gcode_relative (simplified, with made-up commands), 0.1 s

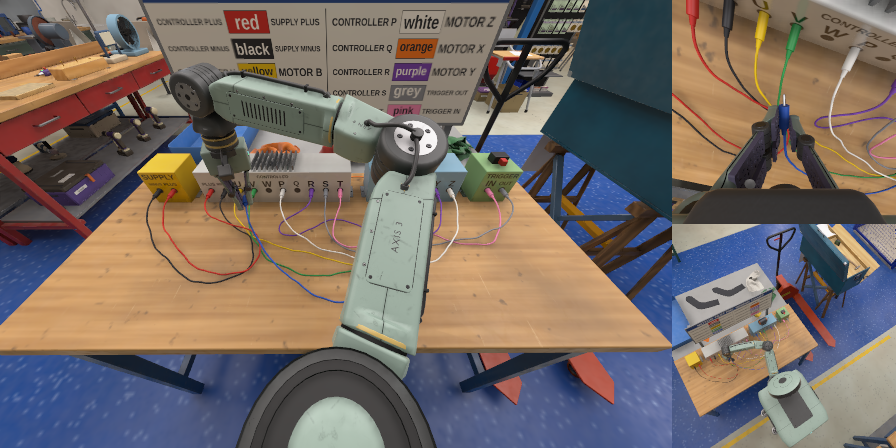R 672 233 113, 2 1 -100, 30 -95 0, 12. Base. Head 0 46. Camera 236 0 477, 69 0 -72, 0 -100 0

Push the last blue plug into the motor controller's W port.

G91 G1 X14.7 Y-5.1 Z-5.2 A0.0 B-0.1 C-4.1 S0.0
